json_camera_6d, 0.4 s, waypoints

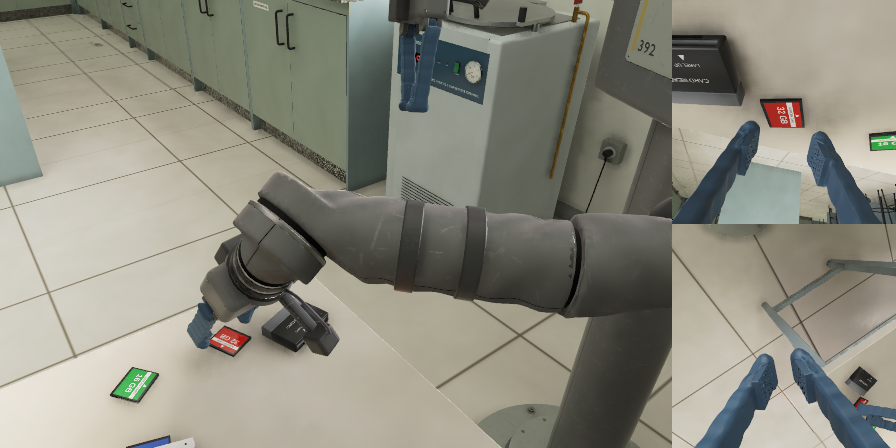R 119 -186 838, -4 97 26, 26 26 -93, 14. L -139 118 666, -41 46 79, -71 38 -59, 46. Camera 492, -1 -84 -54
{"right": {"position": [0.119, -0.186, 0.838], "rotation": [0.963, -0.031, 0.266, 0.265, 0.258, -0.929], "gripper": 0.014}, "left": {"position": [-0.139, 0.118, 0.666], "rotation": [0.571, 0.803, -0.172, -0.714, 0.381, -0.588], "gripper": 0.046}}

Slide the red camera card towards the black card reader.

{"right": {"position": [0.106, -0.170, 0.844], "rotation": [0.975, 0.036, 0.220, 0.212, 0.154, -0.965], "gripper": 0.014}, "left": {"position": [-0.140, 0.118, 0.663], "rotation": [0.638, 0.762, -0.110, -0.619, 0.423, -0.661], "gripper": 0.016}}
